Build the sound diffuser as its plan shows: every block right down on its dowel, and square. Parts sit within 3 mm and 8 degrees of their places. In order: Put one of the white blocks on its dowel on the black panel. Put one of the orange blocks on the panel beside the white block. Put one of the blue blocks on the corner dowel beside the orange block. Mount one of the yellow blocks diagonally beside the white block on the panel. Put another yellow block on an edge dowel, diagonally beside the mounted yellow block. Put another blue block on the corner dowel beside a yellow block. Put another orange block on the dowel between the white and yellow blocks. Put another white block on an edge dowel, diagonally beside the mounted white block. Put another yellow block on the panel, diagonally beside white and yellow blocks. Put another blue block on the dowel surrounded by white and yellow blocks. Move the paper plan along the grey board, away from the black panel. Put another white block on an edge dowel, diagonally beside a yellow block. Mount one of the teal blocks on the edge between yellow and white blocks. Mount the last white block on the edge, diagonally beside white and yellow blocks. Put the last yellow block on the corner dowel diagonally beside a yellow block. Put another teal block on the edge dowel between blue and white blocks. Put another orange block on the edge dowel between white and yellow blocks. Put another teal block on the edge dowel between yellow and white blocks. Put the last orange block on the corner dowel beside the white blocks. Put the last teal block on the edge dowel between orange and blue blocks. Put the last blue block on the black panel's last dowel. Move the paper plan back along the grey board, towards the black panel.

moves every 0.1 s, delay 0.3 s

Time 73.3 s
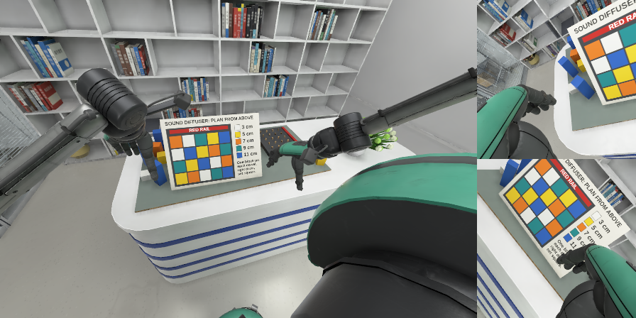C540 R539590340500600501440500580096t515488623i521606624m504606625r487607622l472604602e588480277 L447573329501600500560500420096t515512623i521394624m504394625r487393622l472396602e411558247 E463537

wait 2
R500499501501501500500
R501497504501502501500
R502496506502503502500
R503494508503504502500
R503493510504505502500
R504492512504506503500e519515491
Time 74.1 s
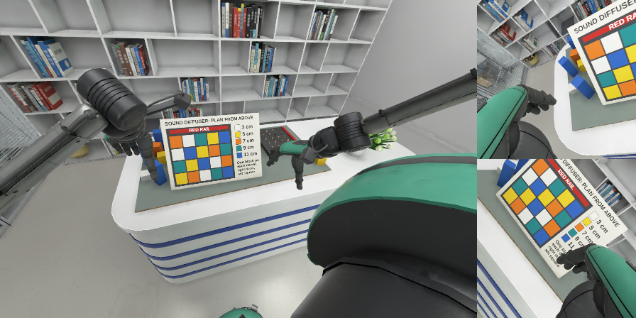C540 R539590341499600502442498581096t515488623i521606624m504606625r487607622l472604602e589481276 L447574329501600500560500420096t515512623i521394624m504394625r487393622l472396602e411558247 E463537

R504491513504507504500e523521490
R503491513504508504500e524524490
R503491512504508504500e523526491
R501492512503508504500e523529492
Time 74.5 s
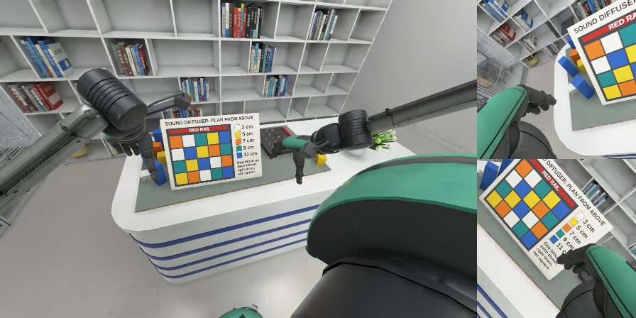C540 R540587346495600508449491586096t515488623i521606624m504606625r487607622l472604602e597487273 L447574329501600500560500420096t515512623i521394624m504394625r487393622l472396602e411558247 E463537

R500492511502508505500e523533493
R497492510501507505500e522536495
R495492509500506505500e520538498
R491493507499505505500e518540502
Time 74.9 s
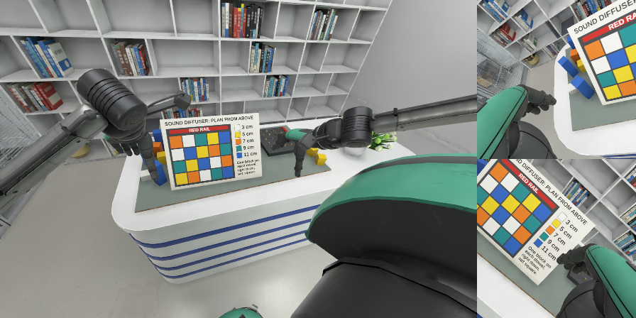C540 R541583352489599513462484591096t515488623i521606624m504606625r487607622l472604602e606498269 L447574329501600500560500420096t515512623i521394624m504394625r487393622l472396602e411558247 E463537

R488493505498503505500e515542505
R484492503497501505500e511542508
R481491500496499504500e508541511
R478490498496497503500e504539515
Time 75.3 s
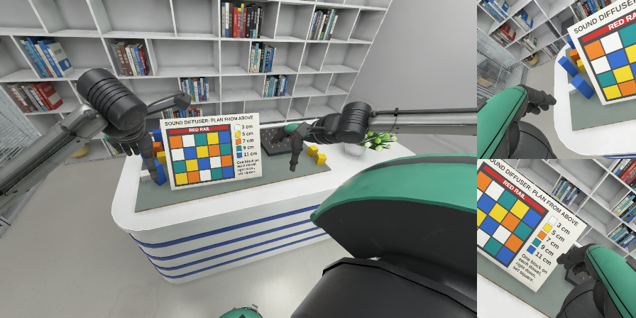C540 R537580354482598512469483593096t515488623i521606624m504606625r487607622l472604602e613514270 L447574329501600500560500420096t515512623i521394624m504394625r487393622l472396602e411558247 E463537

R476487497496494502500e501535519
R475486495497492501500e498532521
R475484493497491500500e495528523
R476483491497490499500e492523525
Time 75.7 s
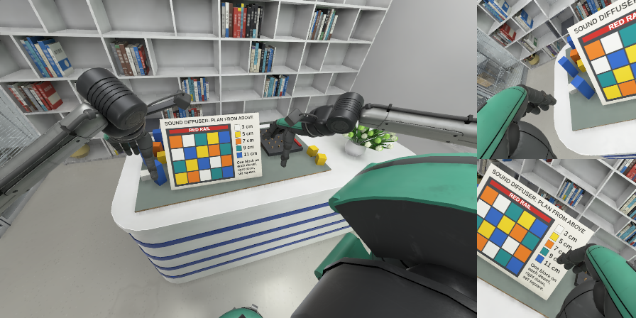C540 R529577353478597506466486593096t515488623i521606624m504606625r487607622l472604602e615529275 L447573329501600500560500420096t515512623i521394624m504394625r487393622l472396602e411558247 E463537

R477481490498489497500e491519526
R479480489499489496500e490515525 Le500501500
R482481488500488496500e488512523
R485478488500488495500e490507522
